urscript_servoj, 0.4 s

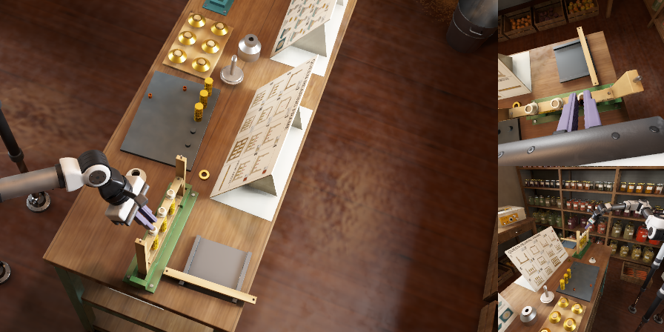R joints 77 105 -87 116 -100 61 48, 781 -128 1013, 57 -1 -82, -1 -100 0, 10. Torso joints 639. Base. Camera 1050 -661 2404, -6 49 -87, 94 32 12
servoj([1.3361, 1.8245, -1.5155, 2.0289, -1.7505, 1.0664, 0.8305])
rq_move(231)
set_torso([0.639])
set_base([0.000, 0.000, 0.0000])

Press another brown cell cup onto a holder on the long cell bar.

servoj([1.3123, 1.8196, -1.5302, 2.0036, -1.7672, 1.0614, 0.8299])
rq_move(255)
set_base([0.000, 0.000, -0.0001])
